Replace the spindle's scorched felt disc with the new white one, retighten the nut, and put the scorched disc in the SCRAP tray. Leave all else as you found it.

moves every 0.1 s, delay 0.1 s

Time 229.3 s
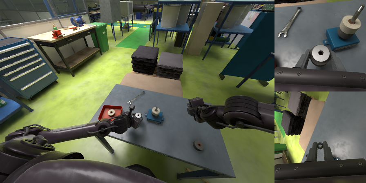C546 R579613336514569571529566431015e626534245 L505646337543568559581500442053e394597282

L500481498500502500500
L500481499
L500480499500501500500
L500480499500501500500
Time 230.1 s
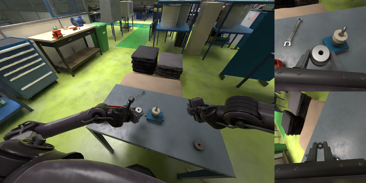C546 R579613336514569571529566431015e626534245 L505628337545568557579500438053e395596286

L503481500500502500500
L509482501
L517483503500502500500
L528488506500503500500e542519523
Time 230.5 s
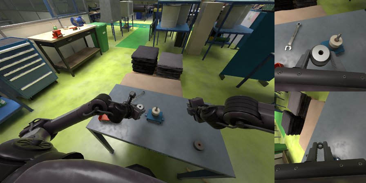C546 R579613336514569571529566431015e626534246 L509620338547568556577499436053e405600293

L536493508500503501500e547519523
L541496508501503501500
L540498508501503500500
L536500507
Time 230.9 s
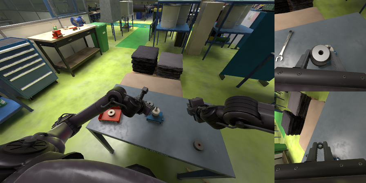C546 R579613336514569571529566431015e626534245 L526619342549568554574500433053e424606302

L529502506500502499500
L518504503
L507505501500502500500
L501503499
